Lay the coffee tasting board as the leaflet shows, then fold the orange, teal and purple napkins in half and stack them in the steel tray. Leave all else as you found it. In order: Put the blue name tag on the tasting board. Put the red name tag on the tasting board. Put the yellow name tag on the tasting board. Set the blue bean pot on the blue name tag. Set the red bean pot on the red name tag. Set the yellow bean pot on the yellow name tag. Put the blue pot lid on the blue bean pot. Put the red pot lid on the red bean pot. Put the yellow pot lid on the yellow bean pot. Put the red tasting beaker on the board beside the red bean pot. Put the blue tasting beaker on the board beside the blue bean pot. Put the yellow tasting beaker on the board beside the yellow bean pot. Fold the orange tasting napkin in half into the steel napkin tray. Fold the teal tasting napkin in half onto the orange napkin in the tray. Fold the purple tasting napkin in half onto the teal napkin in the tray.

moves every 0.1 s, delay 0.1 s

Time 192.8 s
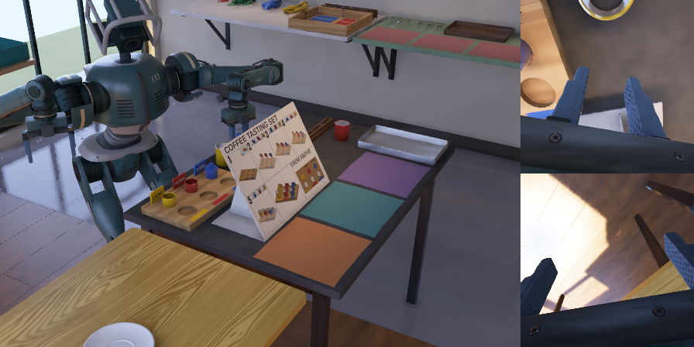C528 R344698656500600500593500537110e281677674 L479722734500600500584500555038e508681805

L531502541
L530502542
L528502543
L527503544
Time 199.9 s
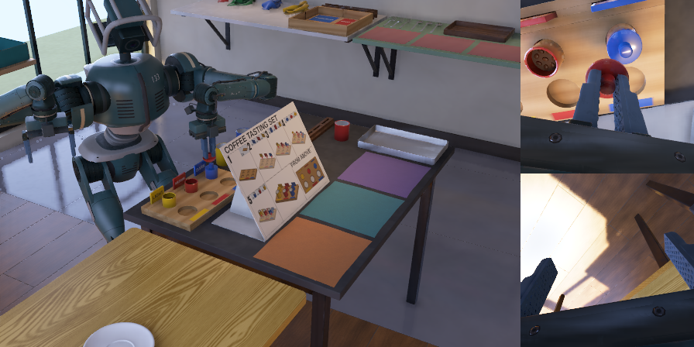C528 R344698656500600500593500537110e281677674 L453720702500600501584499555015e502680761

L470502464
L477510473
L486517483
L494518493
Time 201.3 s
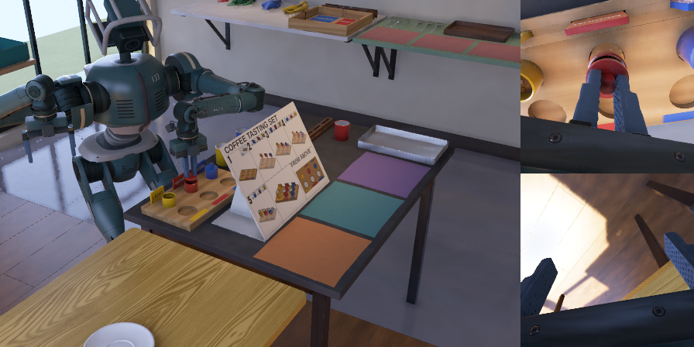C528 R344698656500600500593500537110e281677674 L441729687500600500584500555015e491684743

L500506500
L500506500
L500506500
L500505500
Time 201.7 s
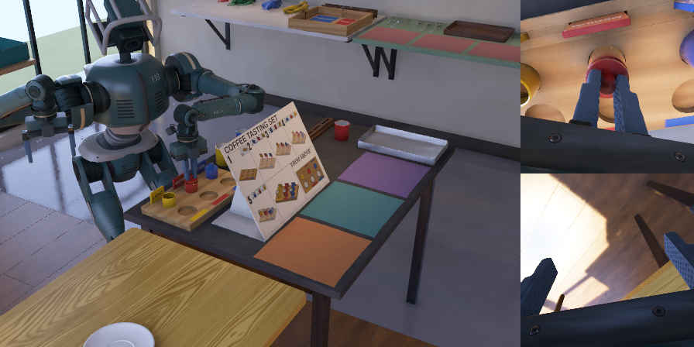C528 R344698656500600500593500537110e281677674 L441732687500600500584500555015e491686743

L500503500
hold
hold
L501500500500500500523
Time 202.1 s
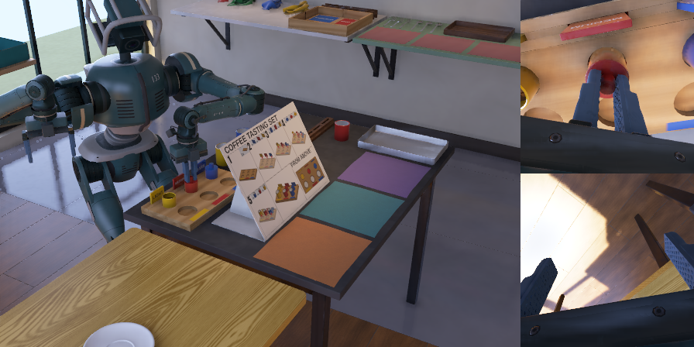C528 R344698656500600500593500537110e281677674 L441733687500600500584500555015e491686743

L501499500
L500499500
hold
hold
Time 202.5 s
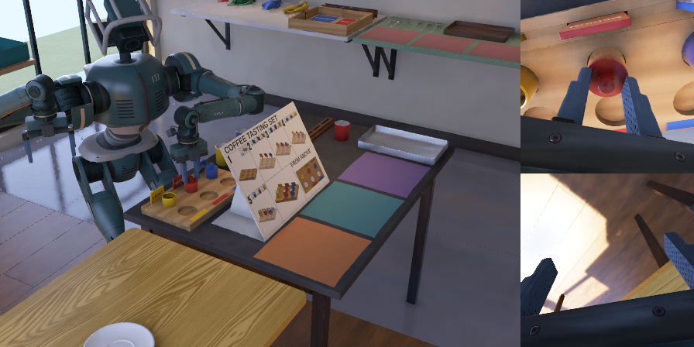C528 R344698656500600500593500537110e281677674 L441733687500600500584500555037e491686744

hold
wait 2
L500492500
L501483501e501488500
L505476505
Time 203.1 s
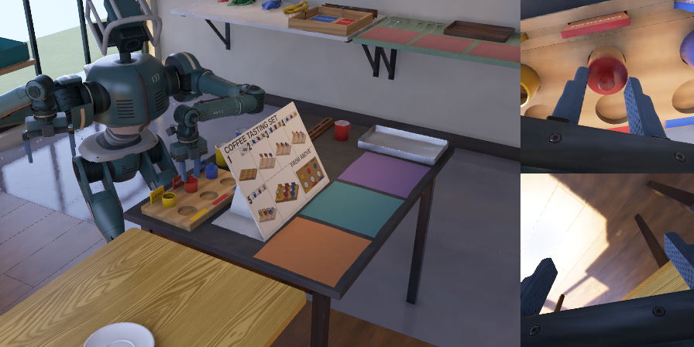C528 R344698656500600500593500537110e281677674 L441731687500600500584500555038e491686744

L511474511
L521482521
L530492530
L534498534
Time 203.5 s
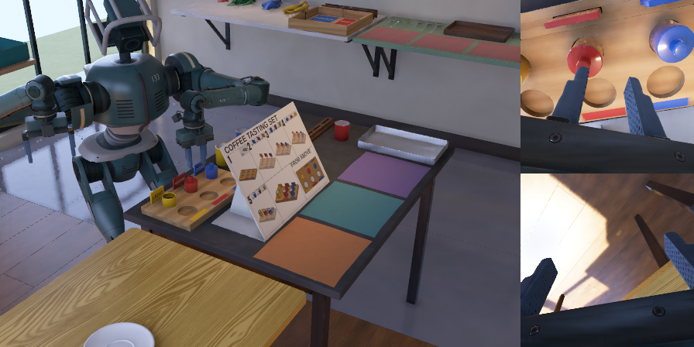C528 R344698656500600500593500537110e281677674 L448722694500600500584500555038e495681748

L535500534
L535500535
L535500535
L535501535501500501500e514499549
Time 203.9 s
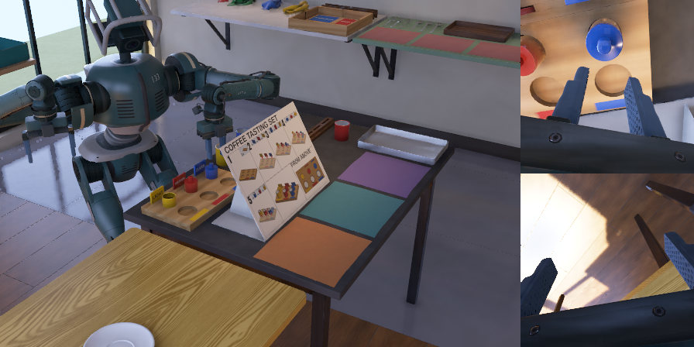C528 R344698656500600500593500537110e281677674 L463722709500600499584500555038e504682767

L535501534
L535501534
L535501534
L535502534
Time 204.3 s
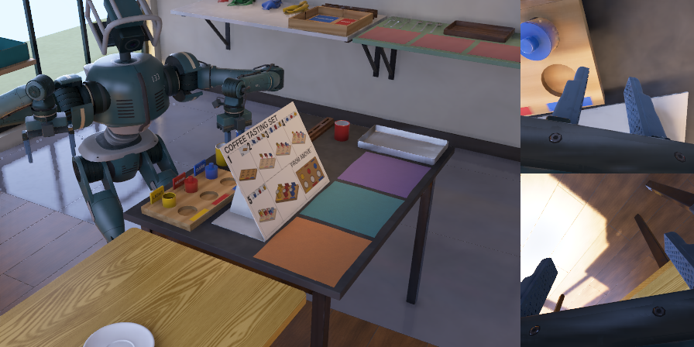C528 R344698656500600500593500537110e281677674 L476722722499600500584501555038e509682788

L536503534
L536504533
L536504532
L536505532
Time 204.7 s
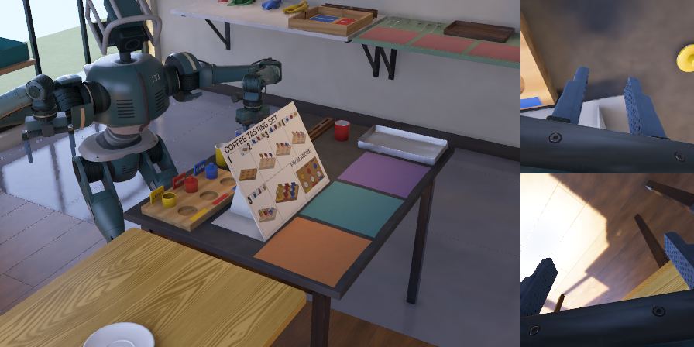C528 R344698656500600500593500537110e281677674 L491724736499600500584501555038e507683809

L537507532
L537509531
L535512530
L528522524500500500500
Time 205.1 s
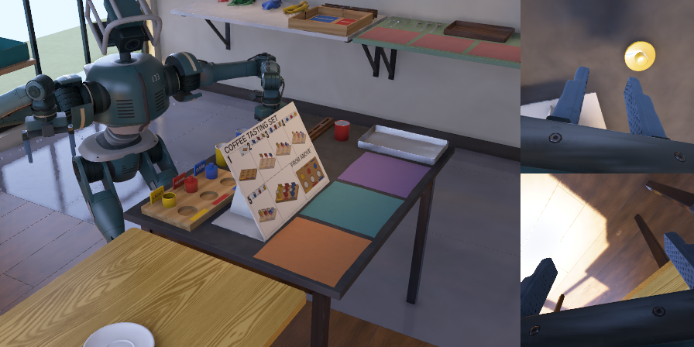C528 R344698656500600500593500537110e281677674 L509727751500600500584500555038e502683825

L520532517
L511534509
L504530503
L500522500
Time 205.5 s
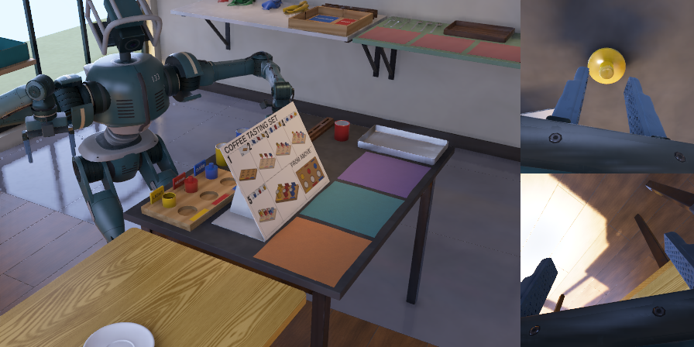C528 R344698656500600500593500537110e281677674 L516740758499600500584501555038e499683831

L499515499
L500507500
L500502500
hold
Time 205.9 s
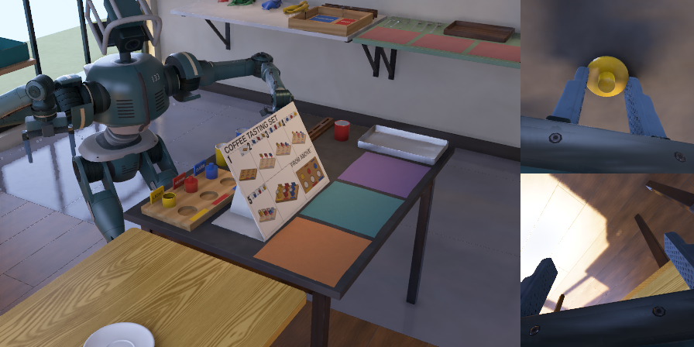C528 R344698656500600500593500537110e281677674 L516745758500600500584500555038e499684831

hold
L500500500500500500495
hold
hold
L500500500500500500495
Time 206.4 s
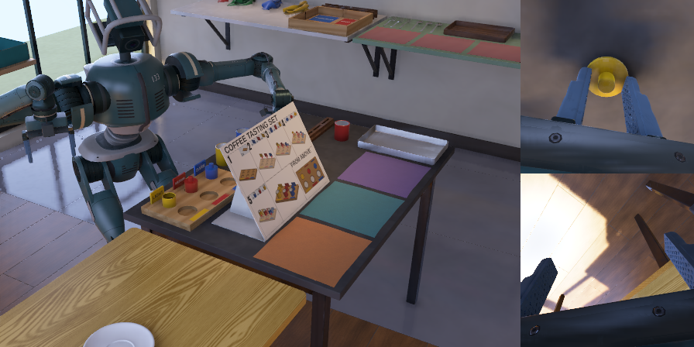C528 R344698656500600500593500537110e281677674 L516745758500600500584500555033e499684831

hold
L500500500500500500495
hold
L500500500500500500495
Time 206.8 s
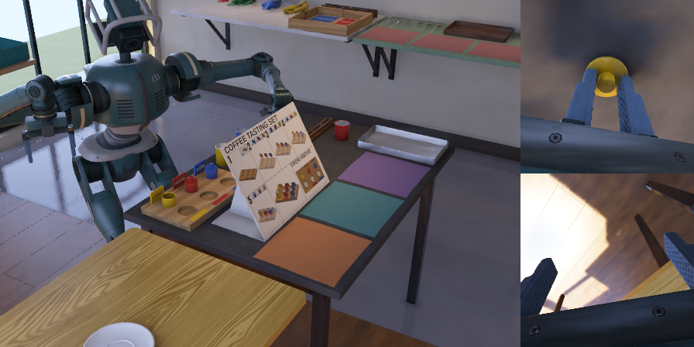C528 R344698656500600500593500537110e281677674 L516745758500600500584500555023e499684831

hold
L500500500500500500495
hold
L500500500500500500495
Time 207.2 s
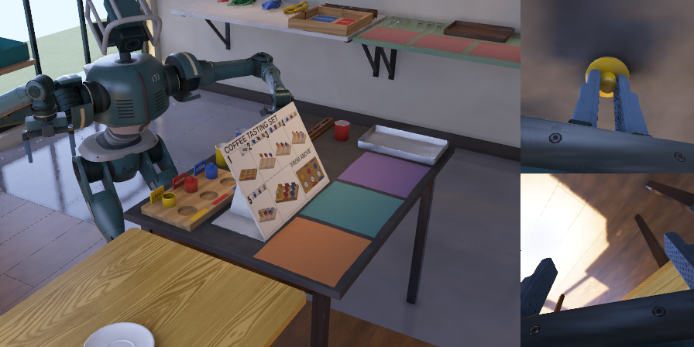C528 R344698656500600500593500537110e281677674 L516745758500600500584500555015e499684831

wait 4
L500492500
L500482500
L500472500
L499466499
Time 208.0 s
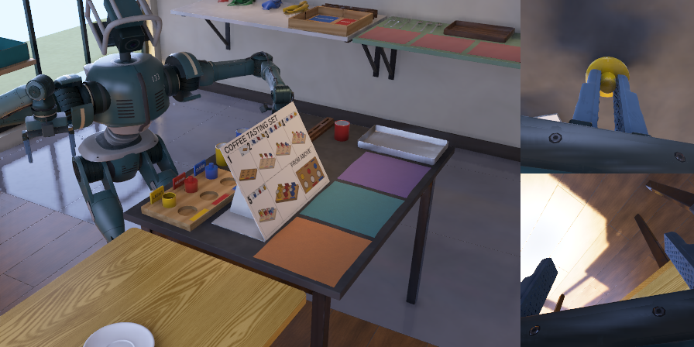C528 R344698656500600500593500537110e281677674 L516740758500600500584500555015e499683831

L497460497
L492458493
L481467484e509497484
Re499500501 L471481475e511497476
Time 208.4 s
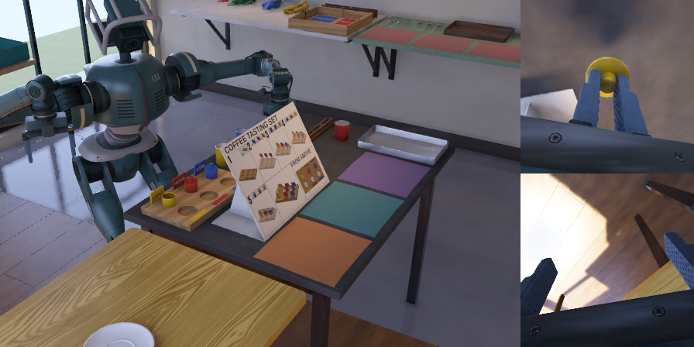C528 R344698656500600500593500537110e281677674 L514723756500600500584500555015e500682830

L465492469e513499471
L464498468e513501467
L463500468500500500500e512501464
L464500467e511500461
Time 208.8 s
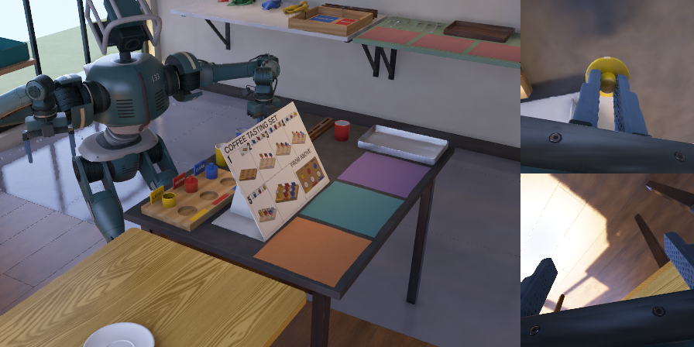C528 R344698656500600500593500537110e281677674 L499720743500600500584500555015e505682818

L465500466e508500458
L466500465e507500455
L466500465e503500453
L466500464e501500452
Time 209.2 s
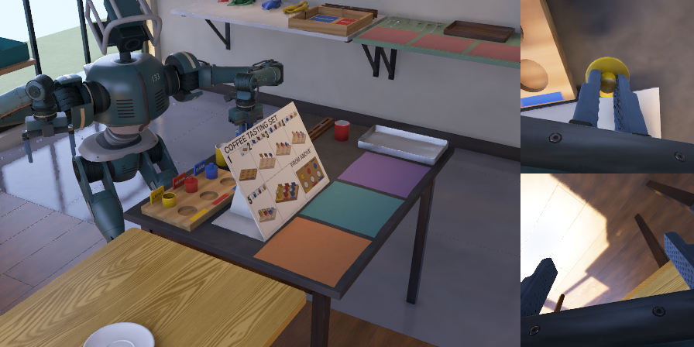C528 R344698656500600500593500537110e281677674 L486720730500600500584500555015e509682800

L467500464e497499451
L467500464e493497453
L467500464e490499452
L467500464499500499500e486499452
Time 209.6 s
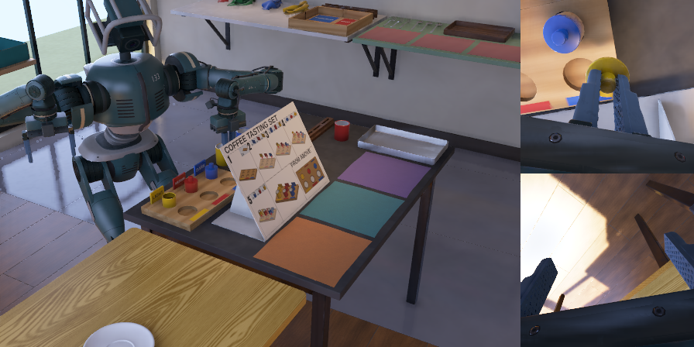C528 R344698656500600500593500537110e281677674 L471720715500600501584500555015e508681779

L468500464e483498454
L468500463e481497457
L468500463e478497458
L467500463e474497458
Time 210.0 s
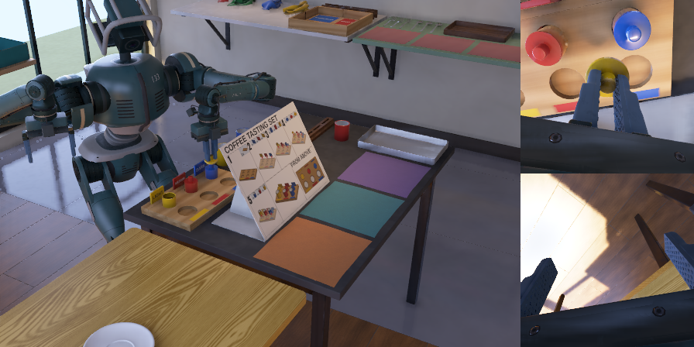C528 R344698656500600500593500537110e281677674 L455720697500600500584499555015e501680758

L468500464e473497462
L468500464e471497465
L468499464e468496466
L467500463e465496468
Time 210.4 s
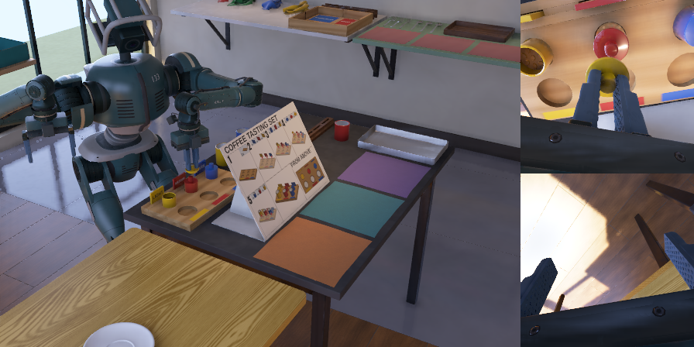C528 R344698656500600500593500537110e281677674 L441720681500600501584499555015e489679741

L468501464
L471504467
L479511475
L487517485
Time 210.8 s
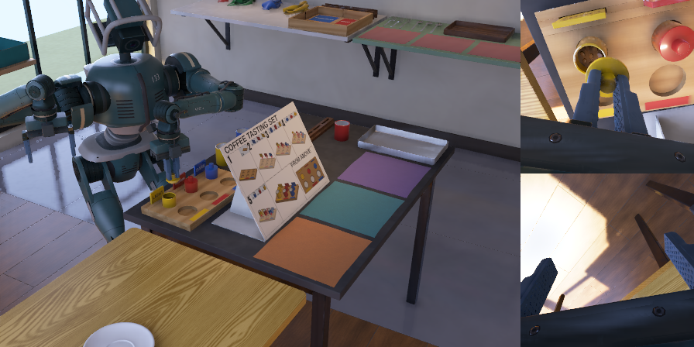C528 R344698656500600500593500537110e281677674 L428721667500600501584499555015e473678728

L495518493
L499514498
L500507500
hold
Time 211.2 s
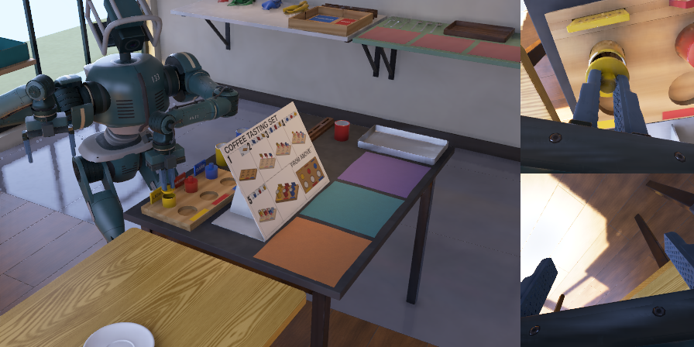C528 R344698656500600500593500537110e281677674 L426728664500600500584500555015e469681725

hold
L500502500
L500504500
L500505500
L501506500
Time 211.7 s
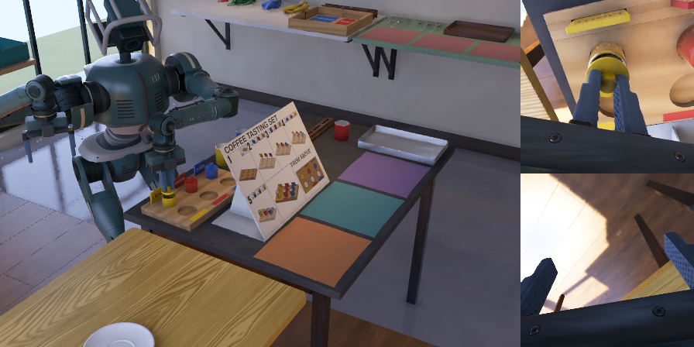C528 R344698656500600500593500537110e281677674 L426729664500600500584500555015e469682725

L501507500
L500507500
L499506500
L499505500
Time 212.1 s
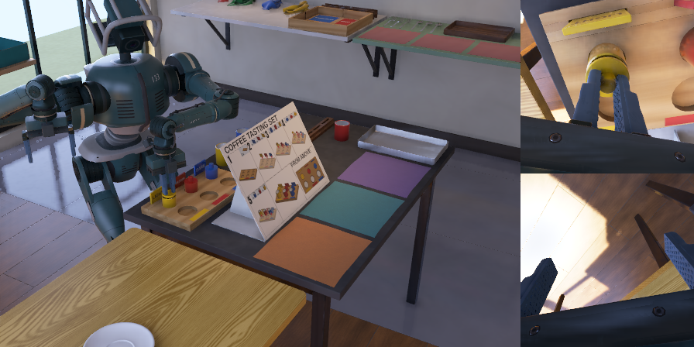C528 R344698656500600500593500537110e281677674 L426732664500600500584500555015e469683726

L500504500
L500503500
L500502500
hold
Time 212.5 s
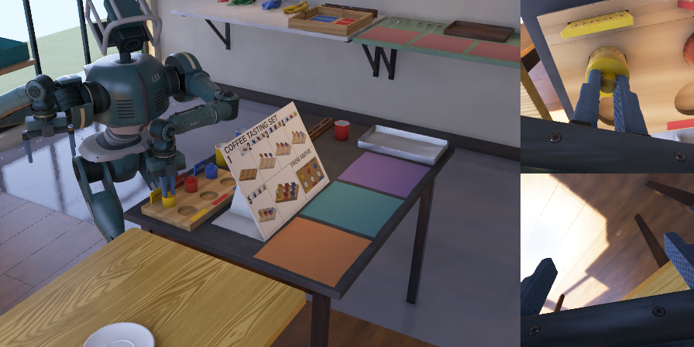C528 R344698656500600500593500537110e281677674 L426733664500600500584500555015e469684726

hold
L501501500500500500523
hold
L500500500
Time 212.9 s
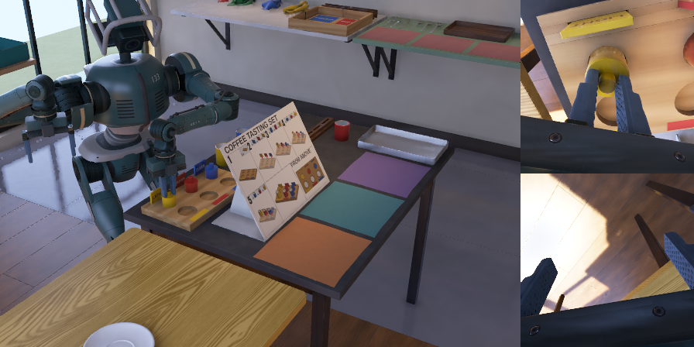C528 R344698656500600500593500537110e281677674 L426734664500600500584500555023e469684726

hold
hold
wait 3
L500491500500500500540
L501482501500500500540
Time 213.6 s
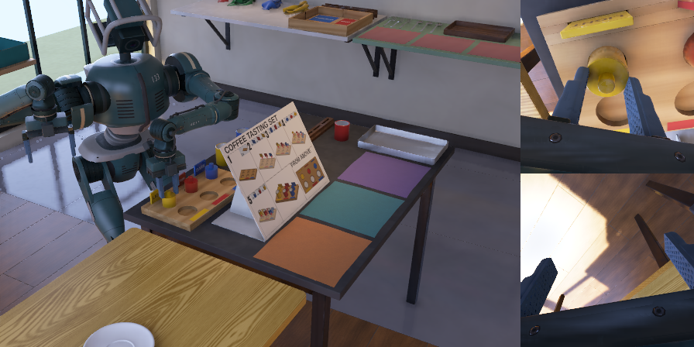C528 R344698656500600500593500537110e281677674 L426734664500600500584500555038e469684726

L504474505500500500540e505484503
L509473511501500500533
L519481523
L528492534
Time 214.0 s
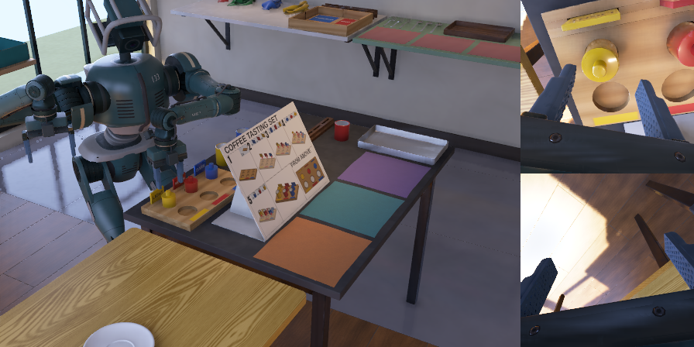C528 R344698656500600500593500537110e281677674 L428724666500600500584500555066e472679727

L533498539
L533500540
L533500540e536501538
L533500540
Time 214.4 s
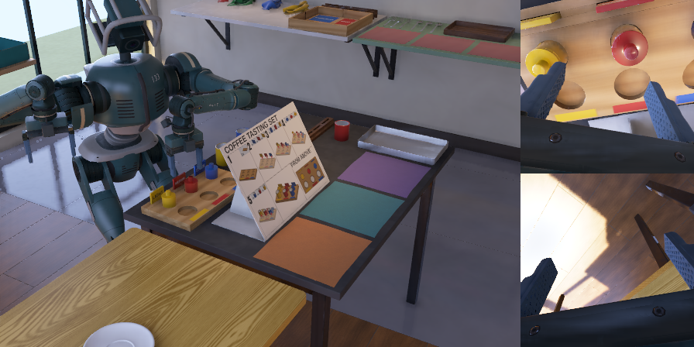C528 R344698656500600500593500537110e281677674 L441722682500600500584500555081e487680740

L532500540
L532501540
L533500540
L533500540
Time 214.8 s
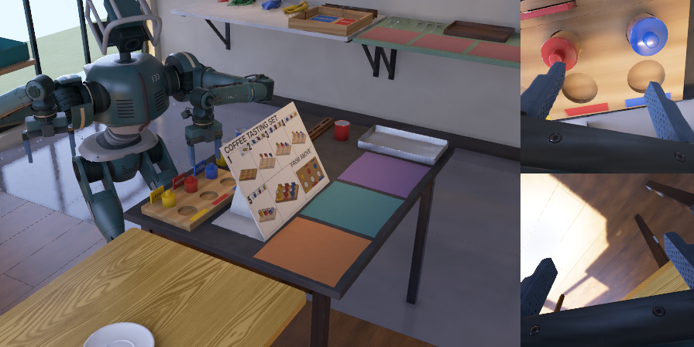C528 R344698656500600500593500537110e281677674 L454721699500600500584500555081e500681757

L533500540
L532500540
L532499540
L532499540e507497554
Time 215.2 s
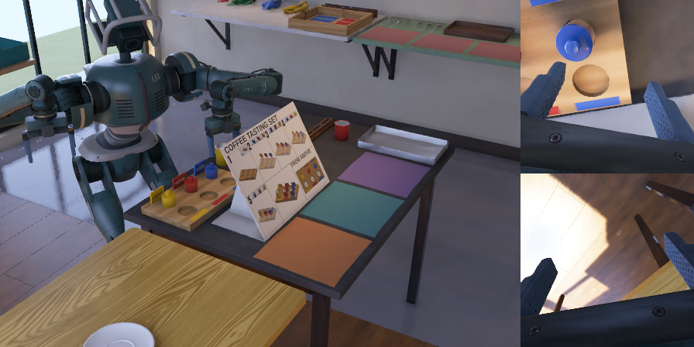C528 R344698656500600500593500537110e281677674 L468721716500600500584500555081e507682778

L532500539
L533500538
L534500538
L535499538
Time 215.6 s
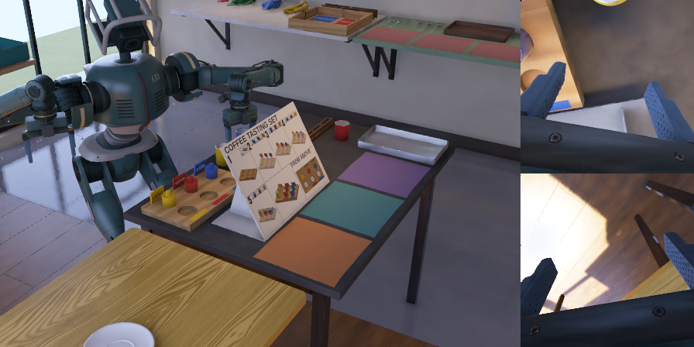C528 R344698656500600500593500537110e281677674 L482721733500600500584500555081e508682802

L535500537
L536500535500500501500
L538500534
L539500533
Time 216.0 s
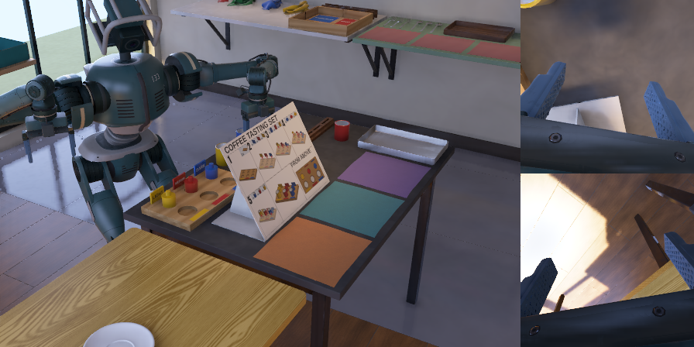C528 R344698656500600500593500537110e281677674 L496721747500600500584500555081e503682822

L540500532
L540500530
L541500529
L542500528
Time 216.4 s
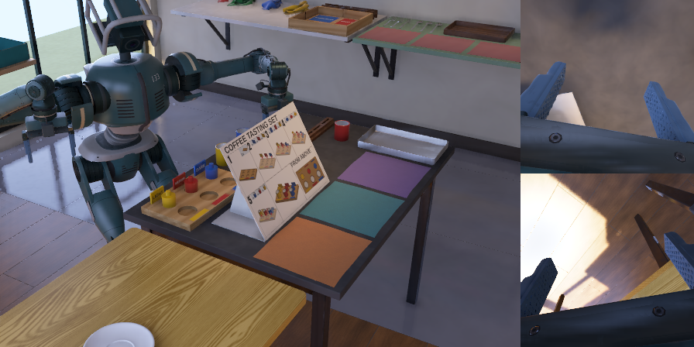C528 R344698656500600500593500537110e281677674 L515721762499600500584501555081e497681834

L543501527
L544501526
L544501525
L545501524
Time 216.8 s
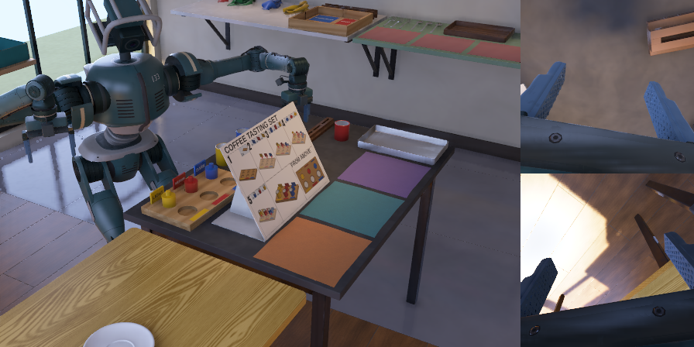C528 R344698656500600500593500537110e281677674 L531721773499600500584501555081e495680838

L545501524
L545501524
L545501523
L545501523
